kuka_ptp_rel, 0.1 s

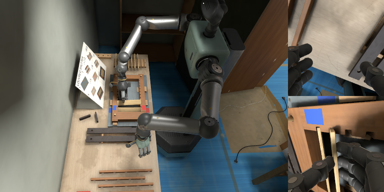R joints 85 11 -111 77 -37 15 -110, 551 119 62, -5 55 -83, 0 -83 -55, 0, tips 0 -10 143, 23 8 146, 0 8 146, -23 8 146. L joints 107 76 -116 97 -80 3 -138, 454 505 135, 0 -1 -100, 36 -93 1, 72, tips 0 46 145, 23 -44 147, 0 -44 146, -23 -44 147. Torso joints 769. Base. Camera 565 969 1289, -11 -58 -81, -99 7 9

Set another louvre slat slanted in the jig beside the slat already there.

R: PTP_REL {A1 -0.10, A2 0.00, A3 -0.11, A4 0.52, A5 0.22, A6 -1.12, A7 0.12}
L: GRIP(72.2)
